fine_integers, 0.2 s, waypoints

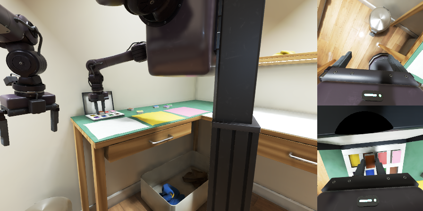R 644 -169 834, 4 -10 -99, -36 -93 8, 30. L 434 280 872, 18 0 -98, 0 -100 0, 110. Base. Camera -93 490 1031, 43 -89 -17, -90 -44 0
64443,-16933,83382,29945,-5476,823,2965,43399,28047,87167,31286,-28,2778,11000,0,0,0

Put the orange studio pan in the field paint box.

64593,-16844,83287,29938,-5470,822,2421,43402,28074,87157,31301,-23,2779,11000,9,6,0
